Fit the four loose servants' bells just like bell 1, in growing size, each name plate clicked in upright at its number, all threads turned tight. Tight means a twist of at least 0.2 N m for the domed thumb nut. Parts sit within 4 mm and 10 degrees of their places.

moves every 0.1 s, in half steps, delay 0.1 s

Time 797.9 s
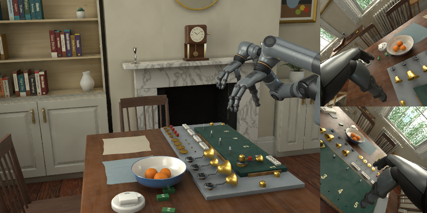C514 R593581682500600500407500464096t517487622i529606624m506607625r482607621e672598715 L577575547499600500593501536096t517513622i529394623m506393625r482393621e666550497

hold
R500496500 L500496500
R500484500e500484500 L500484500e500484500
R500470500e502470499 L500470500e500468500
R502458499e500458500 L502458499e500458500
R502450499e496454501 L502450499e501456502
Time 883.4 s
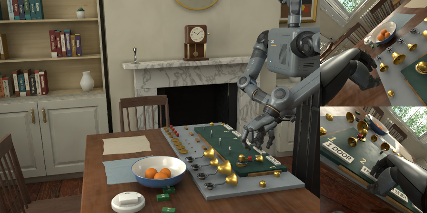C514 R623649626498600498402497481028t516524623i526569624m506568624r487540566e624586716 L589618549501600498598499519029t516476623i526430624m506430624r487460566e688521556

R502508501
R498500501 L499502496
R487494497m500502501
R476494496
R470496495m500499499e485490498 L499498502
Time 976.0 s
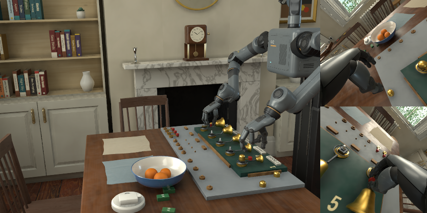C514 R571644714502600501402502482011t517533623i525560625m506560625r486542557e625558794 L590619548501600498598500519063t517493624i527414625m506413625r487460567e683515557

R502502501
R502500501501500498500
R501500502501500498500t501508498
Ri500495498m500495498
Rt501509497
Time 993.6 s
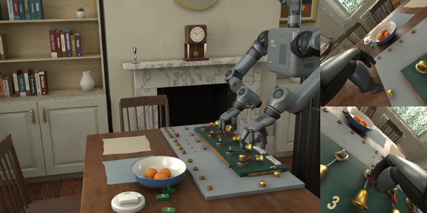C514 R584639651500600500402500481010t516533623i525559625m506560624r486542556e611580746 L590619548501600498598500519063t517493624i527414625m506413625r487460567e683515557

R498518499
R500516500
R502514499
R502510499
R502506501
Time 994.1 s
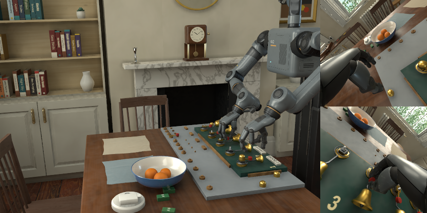C514 R584644651500600500402500481010t516533623i525559625m506560624r486542556e612581745 L590619548501600498598500519063t517493624i527414625m506413625r487460567e683515557

hold
R499502502499500498500
hold
R498500499501500498500
R497500497501500496500
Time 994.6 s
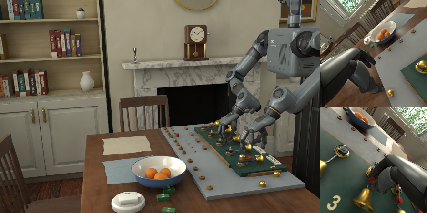C514 R583645651501600500402501481010t516533623i525559625m506560624r486542556e612582745 L590619548501600498598500519063t517493624i527414625m506413625r487460567e683515557

R499500498
R502500499501500498500
R502500501501500498500
R502500501501500498500
R501500502501500496500
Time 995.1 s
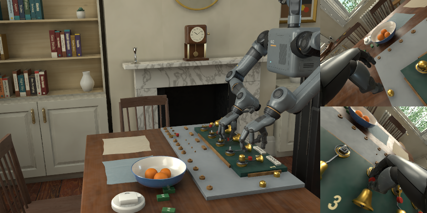C514 R583645651504600501402504481010t516533623i525559625m506560624r486542556e612581744 L590619548501600498598500519063t517493624i527414625m506413625r487460567e683515557

R500500500
hold
hold
Rt501505499i500497499m500498499
Rt500499500i500499500m500499500
Ri500501500m500501500
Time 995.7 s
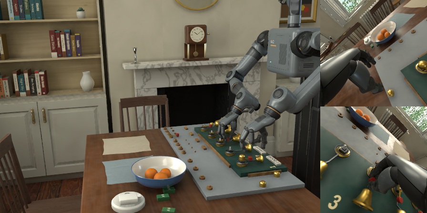C514 R583645651505600502402506481011t516532624i525559625m506560624r486542556e612581744 L590619548501600498598500519063t517493624i527414625m506413625r487460567e683515556

Rt500499500i500502500m500502500
Rt500498500i500502500m500503500
Rt500497500i500503500m500503500
Rt500496500i501507500m500505500r500499504
Ri501505499m500503500r500498506
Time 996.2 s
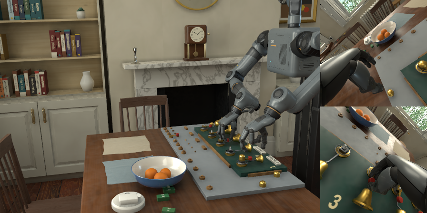C514 R584645651505600502402506481017t516530624i525563625m506564624r486542556e612581744 L590619548501600498598500519063t517493624i527414625m506413625r487460567e683515556

Rt501496500r500498508
hold
R500494500t501495500r500500504
R500482500
R494472508r500500502
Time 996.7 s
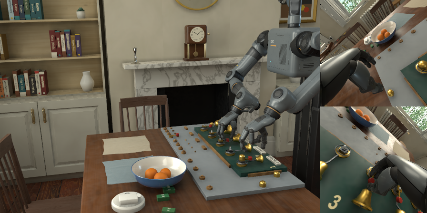C514 R583644651506600502402506481023t517527623i525567624m506566624r487540565e612581744 L590619548501600498598500519063t517493624i527414625m506413625r487460567e683515557

R478466518t499499500e485484521
R455472534499500502500t499502500e480478534
R432490555e484474548
R418502567501500502500e488472551
R414506568e490472548
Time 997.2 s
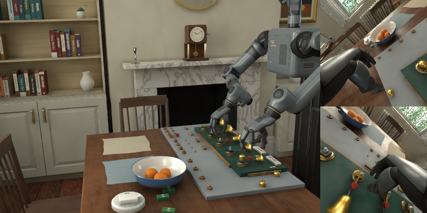C514 R572638660504600501402504481024t517526623i525567624m506566624r487540567e608577752 L590619548501600498598500519063t517493624i527414625m506413625r487460567e683515557

R414510568499500502500e493474543
R414512568
R414512568
R417512569501500502500
R415512570
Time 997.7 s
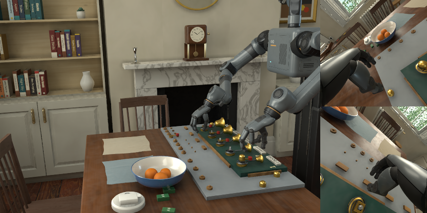C514 R548641679503600501402503481023t517527623i525567624m506566624r487540567e606570763 L590619548501600498598500519063t517493624i527414625m506413625r487460567e683515556

R414514568499500502500e490478517
R416514565499498504500e488480509
R420518564e490486503
R432520555499500502500e492492494
R452524539
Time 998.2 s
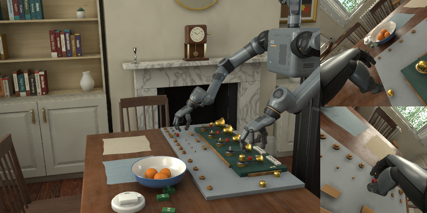C514 R525645697501600501402501480023t517527623i525567624m506566624r487540567e604565766 L590619548501600498598500519063t517493624i527414625m506413625r487460567e683515557

R473520522
R490510509501500502500
hold
hold
hold
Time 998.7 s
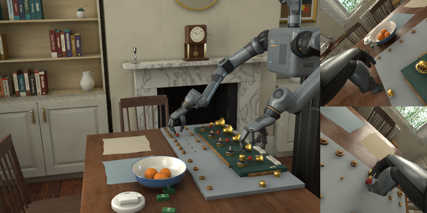C514 R520648701500600500402500480023t517527623i525567624m506566624r487540567e603565764 L590619548501600498598500519063t517493624i527414625m506413625r487460567e683515556

R502512499
R502522499
R502522499
R499514498
R500506500
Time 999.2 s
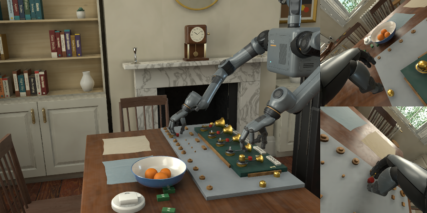C514 R520652701500600500402500480023t517527623i525567624m506566624r487540567e603567763 L590619548501600498598500519063t517493624i527414625m506413625r487460567e683515556

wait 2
R500500500
Rt500502500i500498500m500497500
Rt500504500i500496500m500495500
hold
Rt500503500i500496500m500495500
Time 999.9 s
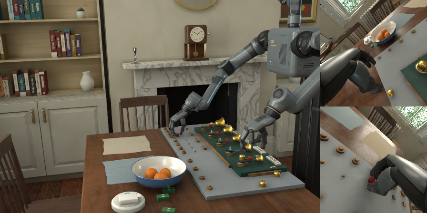C514 R520653701500600500402500480020t517528623i525565624m506564625r487540567e604567762 L590619548501600498598500519063t517493624i527414625m506413625r487460567e683515556

Rt500503500i500496500m500495500
Rt500503500i500496500m500495500
Rt500503500i500500501m500500499
Ri500499500m500499499
Rt501506498i500497499m500497498r500500498
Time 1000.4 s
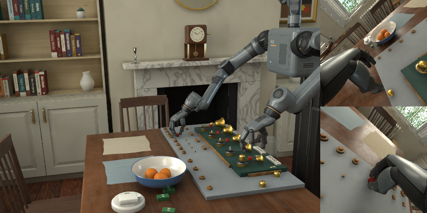C514 R520653701500600500402500480012t517531624i525562625m506559625r487540567e604567762 L590619548501600498598500519063t517493624i527414625m506413625r487460567e683515556

Rt501509497i500495498m500494498r500500497
R500498500
R500488500t501509497i500494498m500494498r500500497
R503476497t501509498r500500497
R514466484t501508498r500500497
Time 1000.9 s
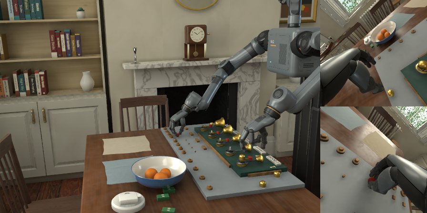C514 R520652701500600500402500480010t517533623i525561625m506559624r487540564e604567762 L590619548501600498598500519063t517493624i527414625m506413625r487460567e683515556

R531464467r500500497
R549468444e501500504
R563476426r500501497e500508492
R569482416e501514479
R571486415e503518472
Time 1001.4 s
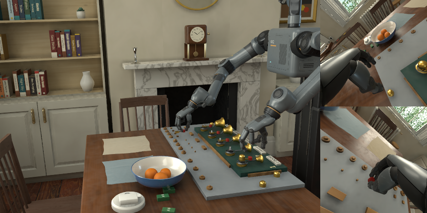C514 R530644689500600500402500480010t517533623i525561624m506558624r487540559e604566764 L590619549501600498598500519063t517493624i527414625m506413625r487460567e683515557

R573488415r500501498e502520467
R573488415e502522460
R571488415e502522454
R571488417e503522450
R571488417e504522445
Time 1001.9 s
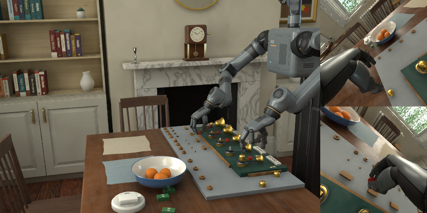C514 R550640666500600500402500480010t517533623i525561624m506558624r487542556e604572754 L590619548501600498598500519063t517493624i527414625m506413625r487460567e683515557

R571488415e507520438
R571490415e508516434
R571490417e511514431
R571488417e514514428
R571490417e520510425
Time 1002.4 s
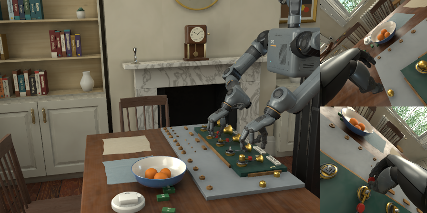C514 R570637643500600500402500480010t517533623i525561624m506558624r487542556e607577737 L590619548501600498598500519063t517493624i527414625m506413625r487460567e683515557

R571494417e523508422
R569498422e526504425
R553506441e524502440
R535512460e512494458
R516510481t500509498m500496499r500501500e501492479
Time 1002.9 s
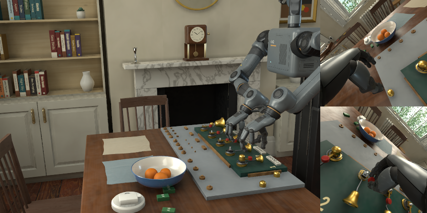C514 R588637622500600501402500480010t517533623i525561624m506558624r487542556e613579717 L590619548501600498598500519063t517493624i527414625m506413625r487460567e683515557

R503502495
hold
hold
R501508502
R501516502e493494498
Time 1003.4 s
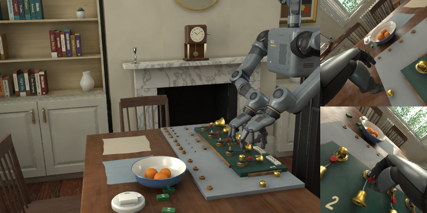C514 R590638619500600500402500480010t517533623i525561624m506558625r486543556e613578714 L590619548501600498598500519063t517493624i527414625m506413625r487460567e683515556

R501520502500502500500e490490494
R498520501e492492494
R500518500e493492496
R500512500e493490496
R502506501e491490498
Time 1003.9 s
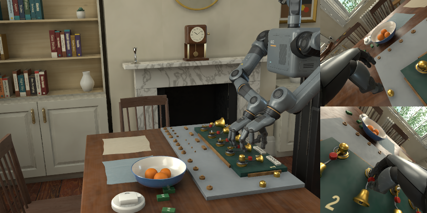C514 R590643619500600500402500481010t516533623i525561624m506558625r486543556e611576713 L590619548501600498598500519063t517493624i527414625m506413625r487460567e683515557

Re491492498
R499502502499500498500
hold
R498500501501500498500e495492497
R498500499501500496500t501508498i500496499m500496498e490486494
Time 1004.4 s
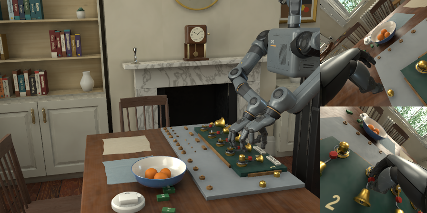C514 R590644620501600500402501481010t516533624i525561624m506558625r486543556e610574713 L590619548501600498598500519063t517493624i527414625m506413625r487460567e683515557

R499500498501500496500t501506498i500497499m500497498e490486492
R501500498e492488494
R502500499501500498500e495494497
R502500501t501507498
R501500502501500498500
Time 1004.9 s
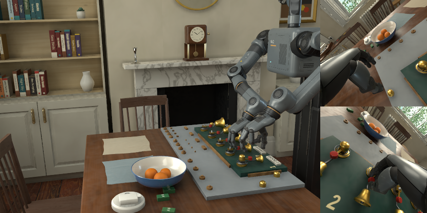C514 R590644619504600501402504481011t516532623i525561624m506559624r486543556e608571711 L590619548501600498598500519063t517493624i527414625m506413625r487460567e683515557

hold
R500500500499500498500
hold
hold
Rt500503499i500498499m500498499
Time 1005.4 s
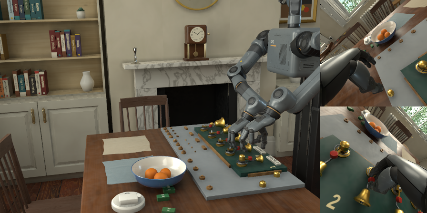C514 R590644619505600501402506481011t516533623i525561624m506559624r486543556e608571711 L590619548501600498598500519063t517493624i527414625m506413625r487460567e683515557

Rt501500500i500499500m500499500
Rt500499500i500501500m500501500
Rt500498500i500502500m500502500
Rt500498500i500503500m500503500
Rt500497500i500503500m500503500
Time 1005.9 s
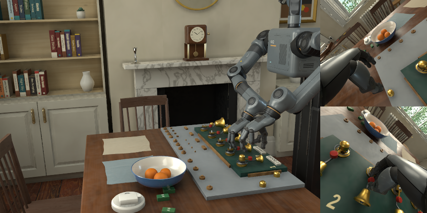C514 R590644619505600501402506481014t516531623i525563624m506560625r486543556e608571711 L590619548501600498598500519063t517493624i527414625m506413625r487460567e683515557

Rt500497500i500503500m500506500r500499503
Rr500498506
Rr500497507
Rr500499506
R501494502r500500504
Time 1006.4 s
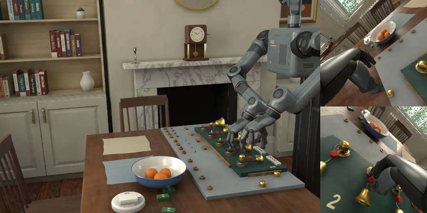C514 R590644619505600501402506481022t516528623i525566624m506567625r487540563e608571711 L590619548501600498598500519063t517493624i527414625m506413625r487460567e683515557

R501482502r500500503
R500466506
R498454517
R497452542e471488547
R493458574e466488577
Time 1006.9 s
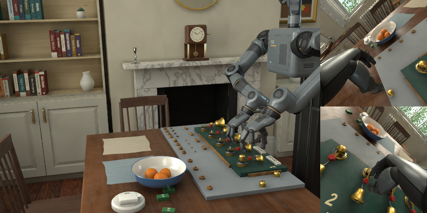C514 R590636622505600501402505481022t516528623i525566624m506567625r487540566e605570714 L590619548501600498598500519063t517493624i527414625m506413625r487460567e683515557

R490470598501500502500e471492596
R491484608e480492605
R492496612e489490606
R491502610500500500500e497486608
R491504610e505482606
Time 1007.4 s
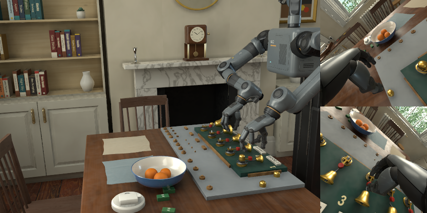C514 R587630649504600501402504481022t516528623i525566624m506567625r487540566e598567740 L590619548501600498598500519063t517493624i527414625m506413625r487460567e683515557

R491504610e511476605
R491506610e518470601
R491504608501500502500e523464597
R491504608e531458595
R493504607e536454592
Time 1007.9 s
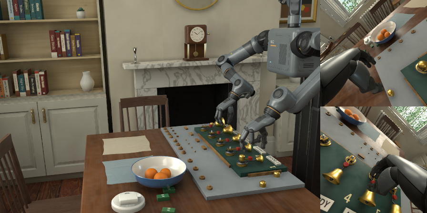C514 R585631679503600500402503481022t516528623i525566624m506567625r487540566e602560769 L590619548501600498598500519063t517493624i527414625m506413625r487460567e683515557

R493504607e544448588
R491504608e550444582
R491504608501500502500e553438575
R491502608
R491504608
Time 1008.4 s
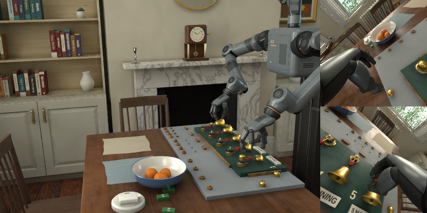C514 R582632709502600500402502481022t516528623i525566624m506567625r487540566e614545792 L590619548501600498598500519063t517493624i527414625m506413625r487460567e683515556

R491504608
R491510608501500502500
R492520605
R493534599e533468516
R492550587498500501500e519488508
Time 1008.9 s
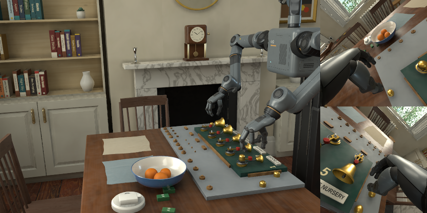C514 R580635738501600501402501481022t516528623i525566624m506567625r487540566e630530805 L590619548501600498598500519063t517493624i527414625m506413625r487460567e683515557

R494558564
R497556536501500502500
R499538513
R501516502
R499502498500500500500
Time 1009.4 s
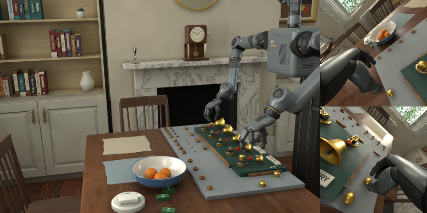C514 R579648750500600500402500480022t516528623i525566624m506567625r487540566e632533805 L590619549501600498598500519063t517493624i527414625m506413625r487460567e683515557

hold
hold
hold
R500510500t501496500i500504500m500503500
R499520498t501493500i501507500m500506500
R499524498
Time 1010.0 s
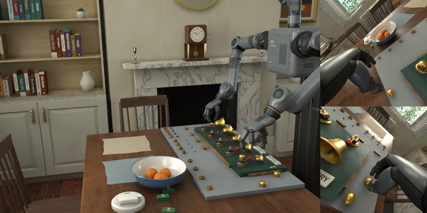C514 R579649750500600500402500480023t516527623i525567624m506567625r487540566e632534805 L590619548501600498598500519063t517493624i527414625m506413625r487460567e683515557

R500522500i500503500
R500518500
R499512498
R500506500
hold
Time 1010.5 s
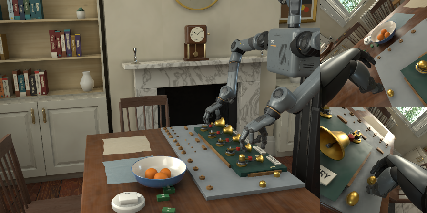C514 R579654750500600500402500480035t517521623i526572624m506573625r487540566e631538804 L590619548501600498598500519063t517493624i527414625m506413625r487460567e683515557

hold
Rt500502500i500498500m500497500
Rt500505500i500496500m500495500
Rm500495500
Ri500496500m500495500
Rt500503500i500496500m500495500
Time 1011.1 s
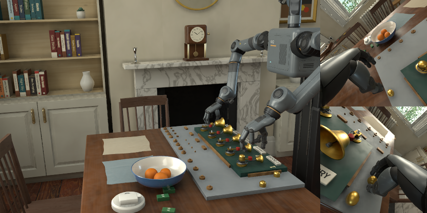C514 R579655750500600500402500480027t517525623i526569624m506568625r487540566e631539804 L590619548501600498598500519063t517493624i527414625m506413625r487460567e683515557

Rt500503500i500496500m500495500
Rt500503500i500496500m500500499
Rt500499500i500496500
Ri500498500
Rt500507498i500498499m500495499r500500499
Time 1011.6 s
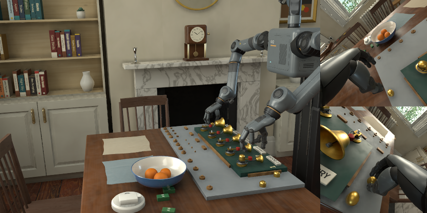C514 R579654750500600500402500480023t517526623i525564625m506566624r487540566e631539804 L590619548501600498598500519063t517493624i527414625m506413625r487460567e683515557

Rt501515496i500496498m500492498r500500497
Rt501510498i500498499m500494499
R500498500500498500500t501510498i500496499m500494499r500500497
R500488500500492500500t501512497i500495499m500493498r500500497
R498480499500480500500t501513497i500494499
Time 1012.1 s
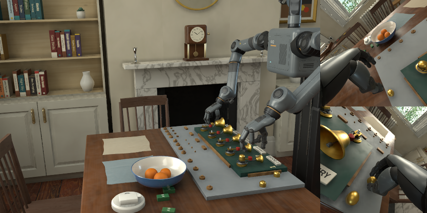C514 R579654750500600500402500479019t517528623i525564624m506564625r487540563e631538804 L590619548501600498598500519063t517493624i527414625m506413625r487460567e683515557

R494476493501458502500t501514497m500492497r500500497
R493476487498440501500t501514496i499493498m500491496r500500497
R494480485500442500500t501516496i499492498m500490496
R494486485502450499500t501518494i499491497m500489495r500501498
R492488484499456498500t501519494
